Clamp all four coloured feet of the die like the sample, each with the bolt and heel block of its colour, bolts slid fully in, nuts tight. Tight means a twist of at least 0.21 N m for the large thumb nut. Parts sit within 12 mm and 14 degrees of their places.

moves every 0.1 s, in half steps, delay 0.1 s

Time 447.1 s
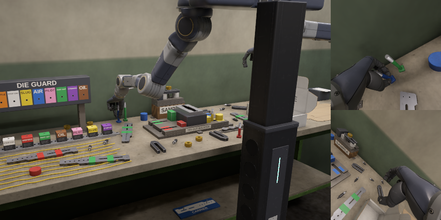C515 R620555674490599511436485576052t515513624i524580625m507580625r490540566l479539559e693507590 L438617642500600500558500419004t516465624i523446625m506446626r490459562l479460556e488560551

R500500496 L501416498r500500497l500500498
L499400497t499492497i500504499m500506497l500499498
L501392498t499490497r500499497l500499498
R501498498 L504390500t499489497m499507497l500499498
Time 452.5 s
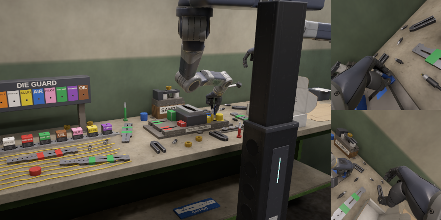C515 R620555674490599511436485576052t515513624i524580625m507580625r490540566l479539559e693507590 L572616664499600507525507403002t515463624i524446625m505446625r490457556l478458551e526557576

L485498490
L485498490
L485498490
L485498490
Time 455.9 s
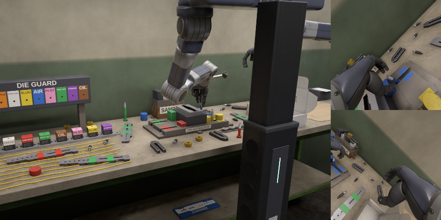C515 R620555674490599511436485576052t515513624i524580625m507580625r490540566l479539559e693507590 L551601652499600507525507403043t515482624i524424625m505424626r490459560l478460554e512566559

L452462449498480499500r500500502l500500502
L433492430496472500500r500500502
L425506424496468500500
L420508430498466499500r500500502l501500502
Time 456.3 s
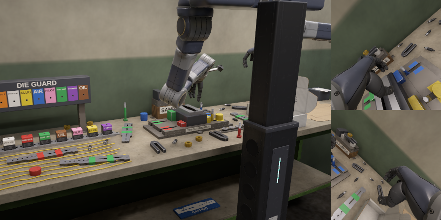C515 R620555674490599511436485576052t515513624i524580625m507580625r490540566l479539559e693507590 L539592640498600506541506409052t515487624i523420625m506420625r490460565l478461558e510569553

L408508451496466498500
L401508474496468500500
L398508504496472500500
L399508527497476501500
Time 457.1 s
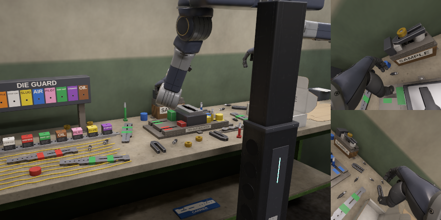C515 R620555674490599511436485576052t515513624i524580625m507580625r490540566l479539559e693507590 L498595642499600501574501433052t515487624i523420625m506420625r490460566l479461559e506569547

L410502549500482500500
L410506549500482500500
L417526544501484498500
L432548534501488498500
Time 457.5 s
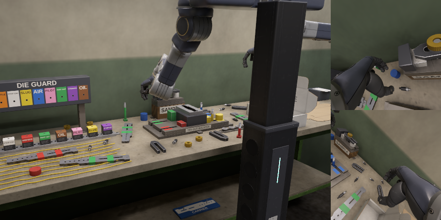C515 R620555674490599511436485576052t515513624i524580625m507580625r490540566l479539559e693507590 L479597653499600500582500443052t515487624i523420625m506420625r490460566l479461559e499562558

L461558518500492500500
L486552504
L499532497
hold
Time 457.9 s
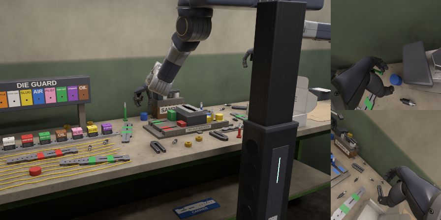C515 R620555674490599511436485576052t515513624i524580625m507580625r490540566l479539559e693507590 L471608657500600499585499447052t515487624i523420625m506420625r490460566l479461559e498559563

hold
hold
hold
hold
L501524498
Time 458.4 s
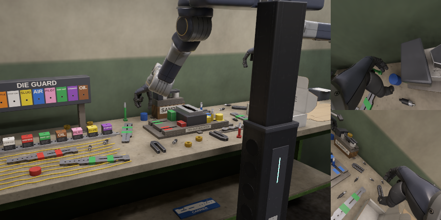C515 R620555674490599511436485576052t515513624i524580625m507580625r490540566l479539559e693507590 L471609657500600500585500447052t515487624i523420625m506420625r490460566l479461559e498559563

L500550500
L500556500
L498544499
L499524497
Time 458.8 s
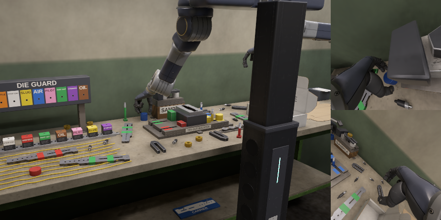C515 R620555674490599511436485576052t515513624i524580625m507580625r490540566l479539559e693507590 L472618657500600499585500447052t515487624i523420625m506420625r490460566l479461559e499559564

hold
hold
hold
L499476497
L499452497
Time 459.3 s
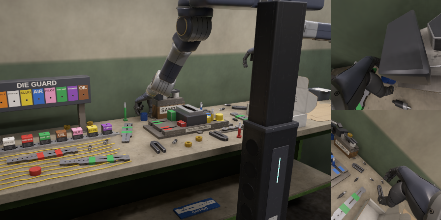C515 R620555674490599511436485576052t515513624i524580625m507580625r490540566l479539559e693507590 L472620657500600500585500447052t515487624i523420625m506420625r490460566l479461559e500559564

L499444497
L499452497
L499470497
hold
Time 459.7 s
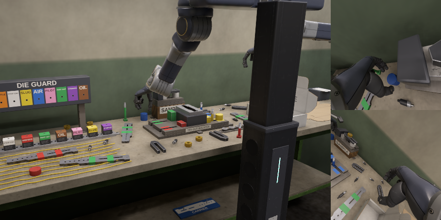C515 R620555674490599511436485576052t515513624i524580625m507580625r490540566l479539559e693507590 L472610657500600500585500447052t515487624i523420625m506420625r490460566l479461559e499559563

hold
hold
L499524497e497498501
L499548497e499498502
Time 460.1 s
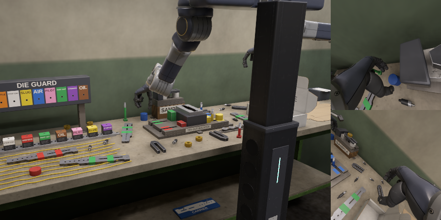C515 R620555674490599511436485576052t515513624i524580625m507580625r490540566l479539559e693507590 L472609657500600500585500447052t515487624i523420625m506420625r490460566l479461559e499559563

L497554496
L499544497
L499526497
hold
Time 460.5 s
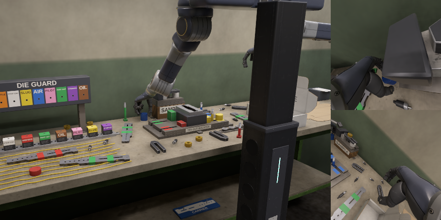C515 R620555674490599511436485576052t515513624i524580625m507580625r490540566l479539559e693507590 L471620657500600499585500447052t515487624i523420625m506420625r490460566l479461559e499559564

hold
hold
L499474497
L499450497
L499444497
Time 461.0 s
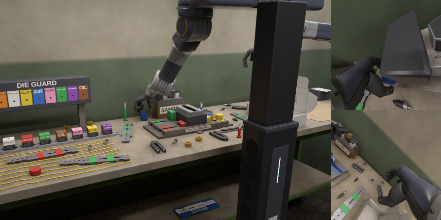C515 R620555674490599511436485576052t515513624i524580625m507580625r490540566l479539559e693507590 L471620657500600499585500447052t515487624i523420625m506420625r490460566l479461559e499559564

L500454496
L499472497
L499490497
hold
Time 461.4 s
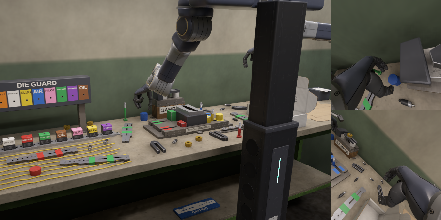C515 R620555674490599511436485576052t515513624i524580625m507580625r490540566l479539559e693507590 L471609657500600500585500447052t515487624i523420625m506420625r490460566l479461559e498559563

hold
hold
L499508497500512500500
L499520497502526501500
L500532496502534501500
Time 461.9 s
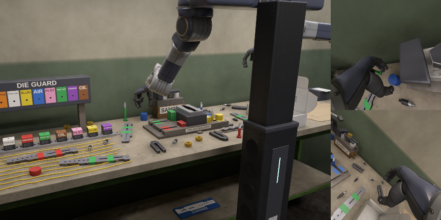C515 R620555674490599511436485576052t515513624i524580625m507580625r490540566l479539559e693507590 L472610657500600499583500444052t515487624i523420625m506420625r490460566l479461559e498559563

L500536496500534500500
L499540497501522498500
L499536497501510498500
L501522498
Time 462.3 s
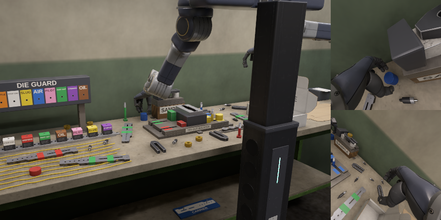C515 R620555674490599511436485576052t515513624i524580625m507580625r490540566l479539559e693507590 L471618657500600500569500428052t515487624i523420625m506420625r490460566l479461559e497561559

hold
L499498497
hold
hold
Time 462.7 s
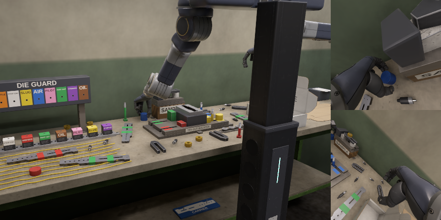C515 R620555674490599511436485576052t515513624i524580625m507580625r490540566l479539559e693507590 L472621657500600500568500427052t515487624i523420625m506420625r490460566l479461559e498561559

hold
Lt500495500i500505500m500505500
L499500497500498500500
Lt500495500m500505500
L499498497500500500500t500496500i500504500m500505500
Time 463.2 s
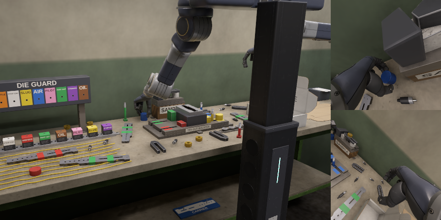C515 R620555674490599511436485576052t515513624i524580625m507580625r490540566l479539559e693507590 L472621657500600500569500427044t515483624i523424625m506424625r490460566l479461559e498561559

Lt500496500i500504500m500505500
Lt500496500i500504500m500502500
Lt500496500i500504500m500500499
Lt499500500i500499500m500502499
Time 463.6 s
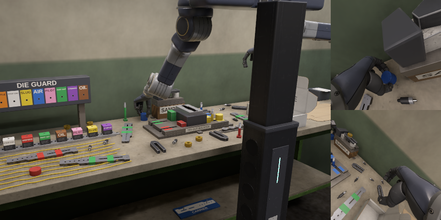C515 R620555674490599511436485576052t515513624i524580625m507580625r490540566l479539559e693507590 L471621657500600500568500427036t515479624i524428625m506427626r490460566l479461559e498561559

Lt500493499i500503500m500506499r500500498l500500499
Lt501484497i499507499m500509498r500500497l500500497
Lt502482496i499509498m500509497
L499496497t501486497i499506499m500507498r500500497l501499497
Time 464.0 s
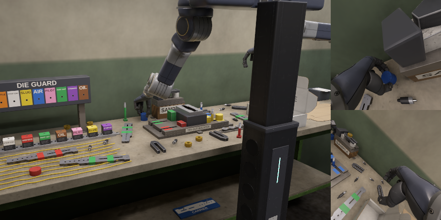C515 R620555674490599511436485576052t515513624i524580625m507580625r490540566l479539559e693507590 L472621657500600500568500427033t515478624i523429625m506429625r490460564l478461557e498561559

L499482497r500500497
L498462499l501499498
L500432500t501485496i499507498m500508497r500500497l500500498
L501404498t501483496i499508498m500509497l500500498e481488501
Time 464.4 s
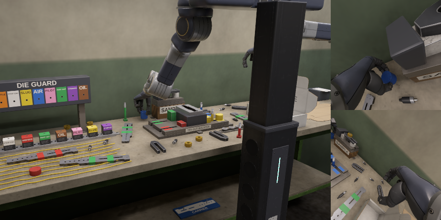C515 R620555674490599511436485576052t515513624i524580625m507580625r490540566l479539559e693508590 L472616657500600500568500427033t515477624i523429625m506429625r490460561l479459554e497561559

L499388497t502481495i499509498m500510497r500499497l500500498
L499384497r500499497l500499498
L499384497
L499384497500502500500r500499498l500499499
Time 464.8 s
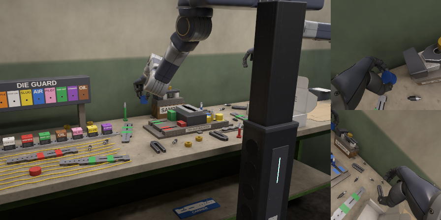C515 R620555674490599511436485576052t515513624i524580625m507580625r490540566l479539559e693507590 L472596657500600500568500427033t516477624i523429625m506429625r490459558l478459552e494559559

L501384498
L510388499500504500500e477462531
L542408498500510500500e486470526
L572436498500518500500
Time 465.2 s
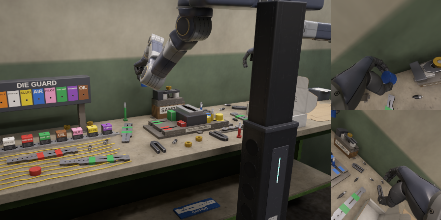C515 R620555674490599511436485576052t515513624i524580625m507580625r490540566l479539559e693507590 L474569657500600500567501425033t516477624i523429625m506429625r490458556l478458551e489553565

L597476497500524500500
L606508498500526500500
L610524498498528499500
L607524499500528500500
